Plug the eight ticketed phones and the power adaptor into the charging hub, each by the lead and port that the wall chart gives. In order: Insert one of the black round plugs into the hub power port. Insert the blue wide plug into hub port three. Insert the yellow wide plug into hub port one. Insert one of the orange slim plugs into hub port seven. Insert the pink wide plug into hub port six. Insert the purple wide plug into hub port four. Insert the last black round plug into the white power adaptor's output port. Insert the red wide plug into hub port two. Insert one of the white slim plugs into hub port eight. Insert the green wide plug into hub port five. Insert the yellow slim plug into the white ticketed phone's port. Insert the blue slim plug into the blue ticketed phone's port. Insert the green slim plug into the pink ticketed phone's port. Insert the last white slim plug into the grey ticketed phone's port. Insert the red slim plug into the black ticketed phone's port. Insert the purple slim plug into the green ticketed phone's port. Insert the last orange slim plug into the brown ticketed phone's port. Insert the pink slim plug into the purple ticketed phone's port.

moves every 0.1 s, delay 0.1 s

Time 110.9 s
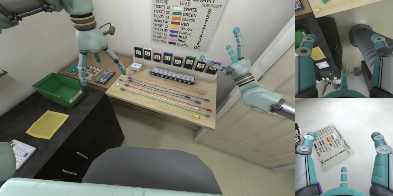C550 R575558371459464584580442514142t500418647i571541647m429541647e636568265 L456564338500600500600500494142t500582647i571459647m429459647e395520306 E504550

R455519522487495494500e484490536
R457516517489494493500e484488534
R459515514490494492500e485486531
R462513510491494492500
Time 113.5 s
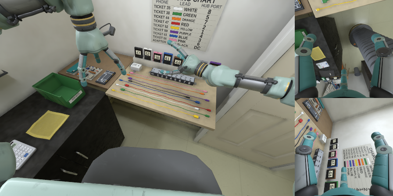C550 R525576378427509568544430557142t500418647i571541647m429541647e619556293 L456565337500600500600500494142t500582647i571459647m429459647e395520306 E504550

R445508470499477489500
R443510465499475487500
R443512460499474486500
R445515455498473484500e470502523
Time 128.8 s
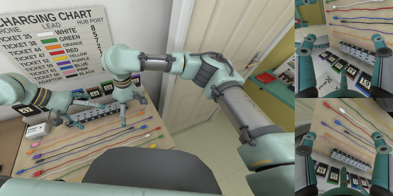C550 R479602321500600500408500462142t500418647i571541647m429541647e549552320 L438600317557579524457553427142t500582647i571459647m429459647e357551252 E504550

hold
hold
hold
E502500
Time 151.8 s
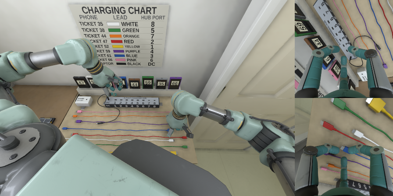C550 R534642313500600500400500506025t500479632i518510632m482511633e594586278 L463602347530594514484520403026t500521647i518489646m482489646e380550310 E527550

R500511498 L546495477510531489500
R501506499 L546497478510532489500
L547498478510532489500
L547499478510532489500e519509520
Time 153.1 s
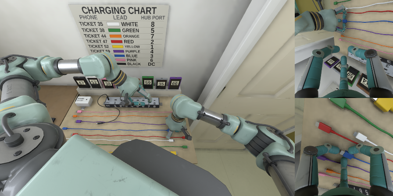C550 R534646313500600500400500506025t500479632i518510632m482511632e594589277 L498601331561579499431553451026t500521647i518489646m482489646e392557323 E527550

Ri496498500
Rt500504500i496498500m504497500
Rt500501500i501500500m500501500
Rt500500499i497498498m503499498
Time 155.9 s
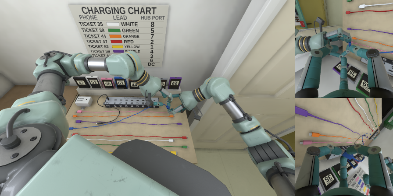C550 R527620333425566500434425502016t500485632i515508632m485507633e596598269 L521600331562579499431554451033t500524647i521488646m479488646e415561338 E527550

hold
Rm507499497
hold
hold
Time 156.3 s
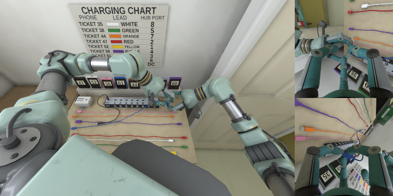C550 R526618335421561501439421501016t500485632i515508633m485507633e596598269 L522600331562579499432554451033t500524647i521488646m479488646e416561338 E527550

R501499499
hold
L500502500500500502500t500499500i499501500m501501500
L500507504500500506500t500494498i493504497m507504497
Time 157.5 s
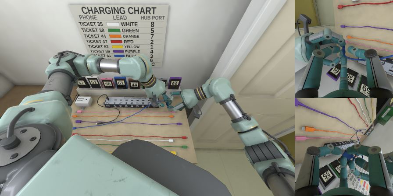C550 R527619335421562501438421501016t500485632i515508633m485507633e596598269 L522610335551586500425545451024t500520647i517490647m483490646e422563340 E527550

L502500498
Rt500500499m507500496
hold
hold
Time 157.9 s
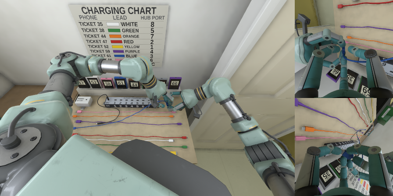C550 R527619335421562501438421501016t500485632i515507633m486508633e596598269 L522610335551586500425545451024t500521647i517490647m483490647e422563340 E527550

Rt500502499i494498497m505498497 Lt500495500i496502500m504502500
hold
Lt500494500i495503500m505502500
Lt500494500i495503500m505503500
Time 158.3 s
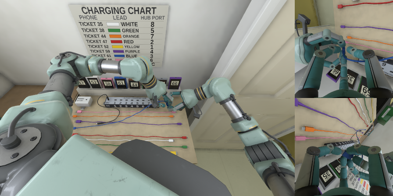C550 R527619335421562501438421501016t500485632i515507633m485507633e596598269 L523610335551586500425545451016t500516647i514492647m486492647e422563340 E527550

Ri495498497 Lt500495500i495503500m505503500
Lt500494500i495503500m505503500
Lt500494500i495503500m501500500
Lt500494499i495503499m500500499
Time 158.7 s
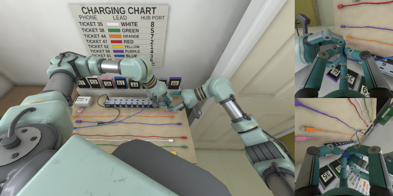C550 R527619335421562501438421501016t500484632i515507633m486507633e596598269 L522610335551586500425545451006t500509647i509494647m489494648e422563340 E527550

Lt500497498i495503497m506504497
Lt500493496i491506494m511507495
hold
Li491506495m509505496
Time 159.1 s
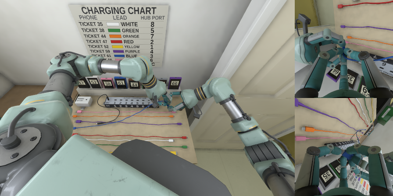C550 R527619335421562501438421501016t500484632i515507633m485507632e596598269 L522610335552586500425545451002t500508647i508495647m492496646e422563340 E527550

Lt500492496i490506494m510506495
Lt500491496i489507493m511506494
Lt500491495i488508492m512507493
Lt500490494i486508491m513507492
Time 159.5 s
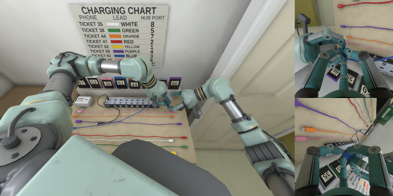C550 R527619335421562501438421501016t500484632i515507633m486507632e596598269 L522610335552586500425545451001t500508647i508495647m492496647e422563340 E527550

Ri496499498m504500498 Lt500489494i485509491m514508491
Rt500501500i499500500m501500500 Lt500488494i484509490m515509491
Rt500499500i501500500m499501500 Lt500488493i483510489m516509490
Rt500497500i502501500m497501500 Lt500487493i483511488m517510489
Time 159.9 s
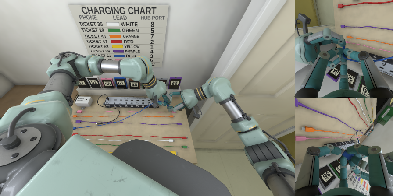C550 R527619335421562501438421501017t500484633i516507633m486507633e596598269 L522610335552586500425545451001t500507646i508495647m492496647e422563340 E527550

Rt500496500i503502500m496502500
Rt500495500i503503499m495503500 Lt500491495i488508492m512507492
Ri502503499m497503500
Ri501503499
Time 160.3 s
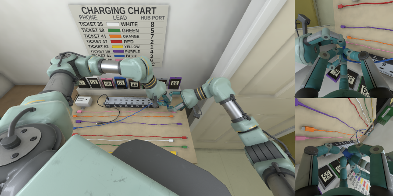C550 R527619335421562501438421501027t500479633i519510633m481510632e596598269 L522610335551586500425545451001t500507646i508495647m493496647e422564340 E527550

hold
Ri500501500m500501500
R501498498
R504496498
R508494498 L500498499500499500500
R515494498 L496497501499496502500
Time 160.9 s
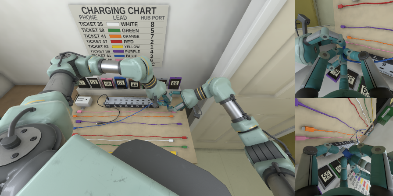C550 R527618335421562501438421501028t500478633i520511632m481511633e596598269 L523610335551586500425545451001t500507646i508495647m493496647e422563340 E527550

R520495498 L490495503497491503500
R522497498 L479491508495481506500
R520498497 L470488512493473508500
R512498493500500497500 L464486515492468510500
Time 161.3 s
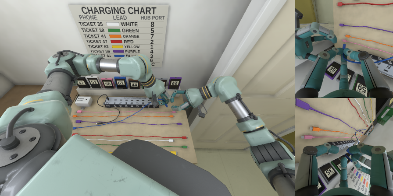C550 R534617335421562501438421501029t500478633i520511632m481511633e600596267 L518609337547588503431539439001t500507646i508495647m493496647e419559340 E527550

R505499486500500493500 L463486515491467510500i487508492m513507492
R500502473500500486500 L462487516491467510500m512507493
R498504461500500480500 L460489517491467510500
R497504453500500476500e518488492 L457493519491467510500
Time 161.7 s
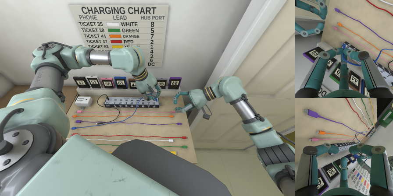C550 R536618329428569501431428501029t500478633i520511632m481511633e605594264 L504605343534593510458524413000t500507646i508495647m493496647e413551338 E527550

R496504451499499475500 L453497521491467510500
R496505451499499474500 L450500523491467510500
R496506452499499474500 L448502524491467511500
R495506452499500474500 L447503524491467511500
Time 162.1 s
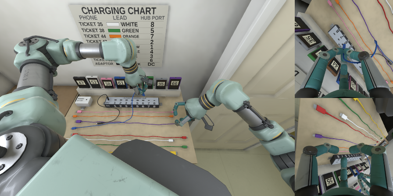C550 R535621313453588501412453501029t500478633i520511632m481511633e610587264 L487604351519598509494511401000t500507646i508495647m493496647e405547334 E527550

R496506452499500475500 L450508523492468510500
R496506451499500475500e491468525 L459520519492470509500
R496505453499500475500e484469530 L470533513493473509500
R497504460499500479500e481471529 L483538507495480507500
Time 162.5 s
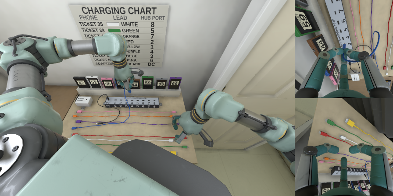C550 R535624296482598500402482501029t500478633i520511632m481511633e609576272 L470609359505600503531501405000t500507646i508495647m493496647e402547331 E527550

R499503470500500484500 L493534502497487505500
R500502482500500491500 L499521499
hold
hold
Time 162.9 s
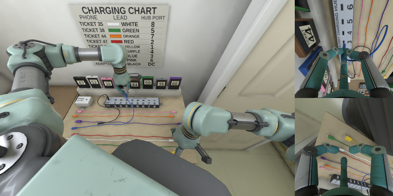C550 R535625286500600501400500501029t500478633i520511632m481511633e604570278 L467620360499600499545500411000t500507646i508495647m493496647e404550332 E527550

L501498498
hold
hold
L500502499502499502500
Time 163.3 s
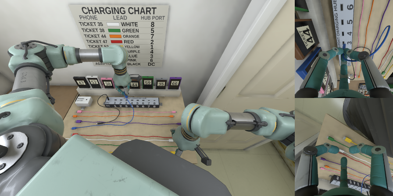C550 R535625286500600500400500501029t500478633i520511632m481511633e604570279 L467621360499600499545500411000t500507646i508495647m493496647e404550332 E527550

L500506498505497505500
L501508498507496507500
L501508498507496508500
L501507498505497506500
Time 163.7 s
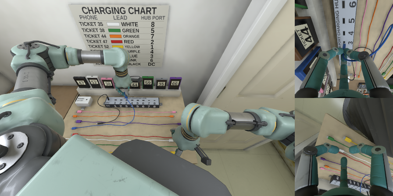C550 R535625286500600500400500501029t500478633i520511632m481511633e604570278 L467623360493600505548507413000t500507646i508495647m493496647e406550334 E527550

L500507498
L500506498
L500505498
L500504498
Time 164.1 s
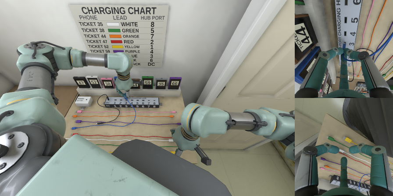C550 R534625286500600500400500501029t500478633i520511632m481511633e604570278 L466626360489599508549512414000t500507646i508495647m493496647e407551335 E527550

L501504499
L501506499t500490495i485509491m514508491
L501507499t500488493i484510489m516509489
L500508498i483511489m517509489
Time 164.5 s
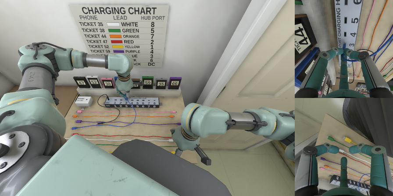C550 R535625287500600500400500501029t500478633i520511632m481511633e604570279 L467627361489599508549512414000t500507646i508495647m493496647e408552335 E527550

L500509498
L500509498t500488493
hold
hold
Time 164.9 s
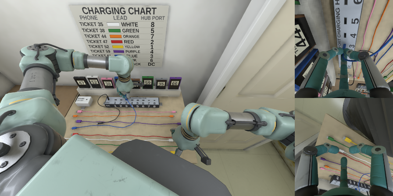C550 R535625287500600500400500501029t500478633i520511632m481511633e604570279 L467628361489599508549512414000t500507646i508495647m493496646e408553335 E527550

hold
hold
R500502499t500501500m501499500 L500502498i484510489m516509489
R500505499t500503498i497498498m504498498 L500499498t500496497i491506494m508504494
R500509498t500501500i498499500m501499500 Lt500507499i503499498m497498498
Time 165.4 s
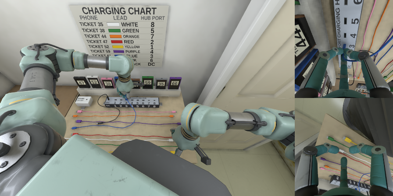C550 R534625287500600500400500501028t500478633i520511632m481511632e604571279 L467628361489599508549512414000t500507646i508495647m493496646e408553336 E527550

R500511497t500502499i498499499m502499499 L500498499t500513501i510495500m490494500
R500513496500500500500t500499501i500500501m499501501 L500491498t500514501i511494500m489493501
R500513496 L500481497t500511501
R500514496 L501462493501505498500t500503500i504498501m496498501
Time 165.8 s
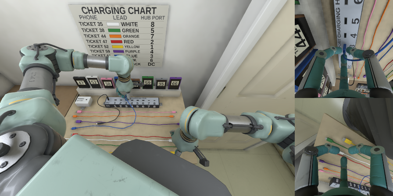C550 R534630286500600500400500501024t500480632i518510632m483510632e603575277 L467627360489599508549512414022t500520647i516491646m484491646e408551334 E527550

R500514496 L503447488502511496500
R500514497500500500500 L511445482505519493500
R499514496e499518493 L521455478506526491500t500499500
R499513497e498518493 L531470477507530490500
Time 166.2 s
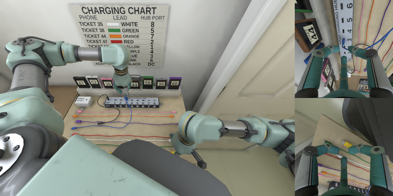C550 R534635285500600500400500501026t500479633i518511632m482511632e603580275 L469611356496599512537513408026t500521646i518490647m482490647e403545332 E527550

R500513497 L538480478507532489500
R500512498 L541487478507532489500
R501512498 L541489478508532488500
R500513498 L541490478508532488500
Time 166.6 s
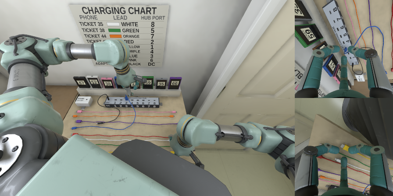C550 R534640285500600500400500501026t500479633i518510632m482511632e603585273 L482604350515597519502519402026t500521646i518490647m482490647e404546332 E527550

R500516498 L541491478508532488500
R500514498 L541493478507533488500
R500511498500500500500 L542495479508533488500
L543497479508532488500
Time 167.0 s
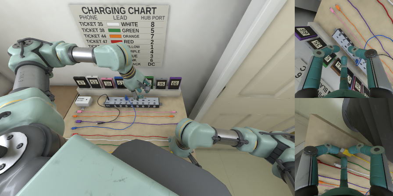C550 R534645285500600500400500501026t500479633i518510632m482511632e602589271 L497602342536592518467530410026t500521646i518490647m482490647e406550334 E527550

R500502499 L543499479508532488500
L543499478507532488500
L541499479507532489500
L536499482507527490500
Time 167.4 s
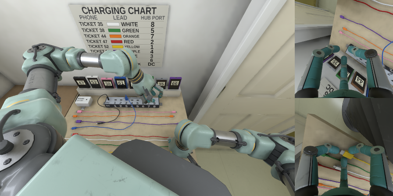C550 R534646285500600500400500501026t500479633i518510632m482511632e602590271 L513601335554584508441544432026t500521646i518490647m482490647e412556337 E527550

L527499486505521492500
L516499491503512495500
hold
hold
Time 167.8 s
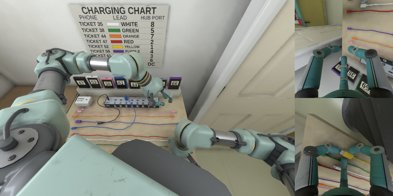C550 R534646285500600500400500501026t500479633i518510632m482511632e602590271 L522601331562579499431553450026t500521646i518490647m482490647e416559338 E527550

L500499498
hold
Rt500504500i497498500m503498500
Rt500505500i496498500m504497500
Rt500505500i496498500m504497500
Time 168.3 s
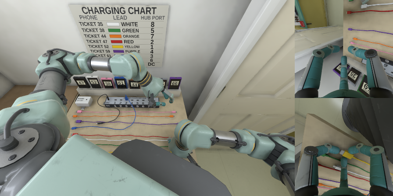C550 R534646285500600500400500501021t500482633i516509632m484509633e602590271 L522601331562579499431553450026t500521646i518490647m482490647e416559338 E527550

Rt500504500i496498500m504497500
Rt500499500i499500500m501500500
Rt500501499i497498498m503498498
Rt500502497i495497496m505497496
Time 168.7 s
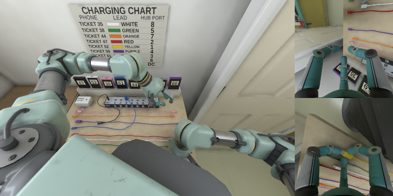C550 R534646285500600500400500501018t500483633i515509633m485508633e602590271 L522601331562579499431553450026t500521646i518490647m482490647e416559338 E527550

hold
Rt500502499m505498497
hold
Ri495499498
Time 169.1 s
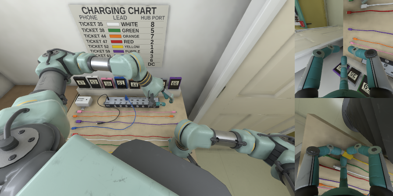C550 R534646285500600500400500501016t500484631i515508632m485507632e602590271 L522601331562579499431553450026t500521646i518490647m482490647e416559338 E527550

hold
hold
R500496498 Lt500504500i503498500m497498500
R500492499 L501498498
R500485503500500502500 Lt500503500
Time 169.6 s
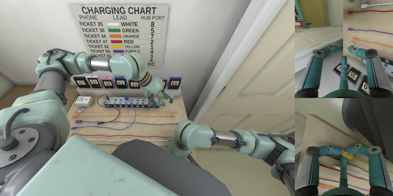C550 R534645285500600500400500501016t500484632i515508632m485507632e602589271 L522601331562579499431553450030t500523646i520489647m480489647e416559338 E527550

R500479509500500505500
R499475522500500512500 L501498498
R497473535501500518500 L501497498
R497474544501500524500e513513480
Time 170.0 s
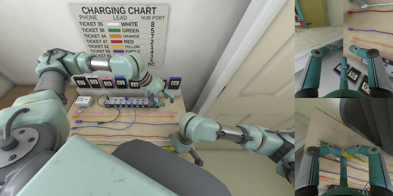C550 R533638291489599499401489501016t500484632i515508632m485507632e606586270 L522601331562579499432553450033t500524646i521488647m479488647e416559339 E527550

R497476548501500526500e507519481 L501497498
R497478548501500527500e502520484 L500498498501500500500
R496478549501500527500e495518491 L500497498
R496478549501500526500e491516497
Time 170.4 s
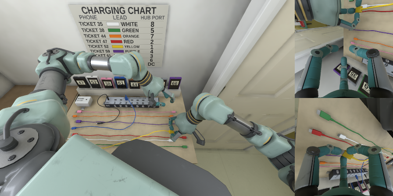C550 R530630309458591499409458501016t500484632i515508632m485507632e607592265 L522600331562579499431553451033t500524646i521488647m479488647e416559339 E527550

R496479548501501526500t500501500i495499497m506500497
R495479548502501526500 L501498499
R496480547502501526500 L501497499
R496482540502500522500
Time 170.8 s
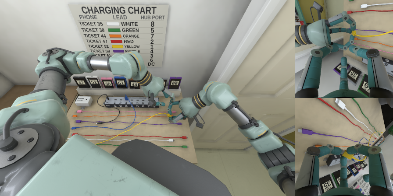C550 R528622326432573500427432501016t500485632i515508633m486508632e601596266 L522600331562579499431554451033t500524646i521488647m479488647e416559339 E527550

R497487530501500517500
R498491516501500510500i494499497
hold
hold
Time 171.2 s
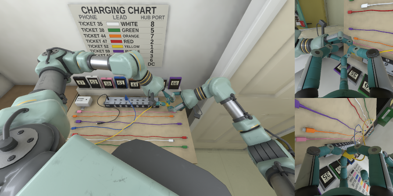C550 R527618334421562500438421501016t500485632i515508633m486508632e597597269 L522600331562579499432553451033t500524646i521488647m479488647e416558338 E527550

hold
L501498498
hold
hold
L500504501501500504500t500496500i497502500m503502500
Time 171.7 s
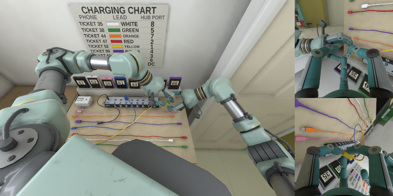C550 R527618334421562501438421501016t500485632i515508633m486508632e597597269 L522599331562579499432554451033t500524646i521488647m479488647e416558339 E527550

Rt500499500 L500509504501500508500t500497499i495503498m505502498
L500513506501500510500t500497500i497502500m503501500
L500514506501500510500t500497499i495503498m505502498
Rt500502498i495498497m504498497 L501515505501500507500t500493497i491505496m509505496
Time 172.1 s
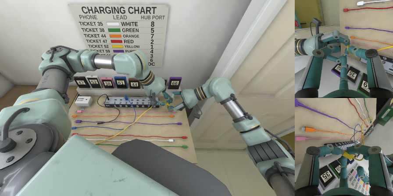C550 R527618334421562501438421501017t500484632i515508632m486508632e597597269 L521604333554584500427547451024t500521646i517490646m483490646e420557340 E527550

L502515503t500499500i498501500m501501500
Rt500502499 L503514501t500502502i503498502m497499502
L504511499
L504506498t500502501
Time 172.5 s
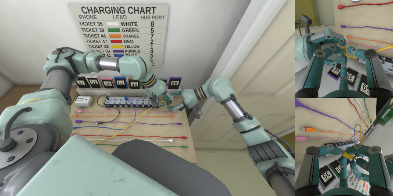C550 R527618334421562501438421501016t500484631i515508632m485507632e597597269 L522609334551586501425545451022t500520647i516491646m484491646e422560341 E527550

hold
hold
hold
hold
Rm505499497 Lt500495500i495503500m505502500
